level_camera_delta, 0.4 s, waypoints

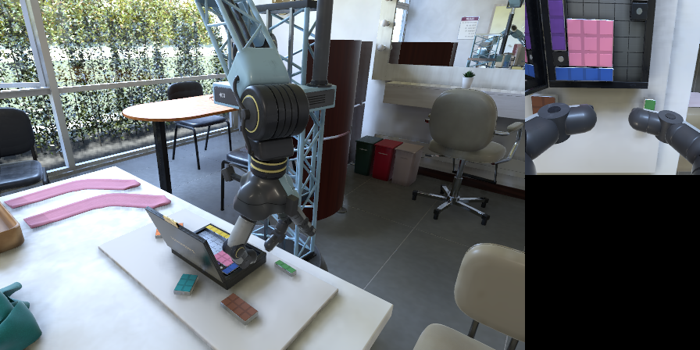R -2 372 512, -7 99 9, 68 -2 73, 29, tips 0 -27 158, 30 125 157, 0 26 160, -30 122 160. Base. Camera 438, 0 38 92, 100 -1 0

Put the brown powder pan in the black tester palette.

R473513424502501503503t500498500i500500500m500501500r500503497 B500500500
